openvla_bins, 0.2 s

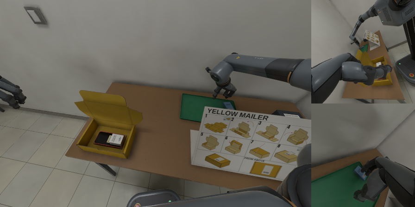R 390 -45 716, -1 66 75, 97 -17 17, 59, tips 17 9 124, 27 85 125, 6 85 125, -13 40 66. L -474 4 386, 16 63 76, -96 29 -4, 33, tips 89 -17 100, 25 -63 125, 6 -71 126, -13 -51 118. Base. Head -7 49. Camera 1380, 0 -66 -75

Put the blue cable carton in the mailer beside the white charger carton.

163 129 130 128 142 142 158 128 128 128 128 128 128 128 128 128 128 128 128 128 128 128 128 128 128 88 128 128 128 128 128 128 128 128 128 128 128 128 128 128 128 128 128
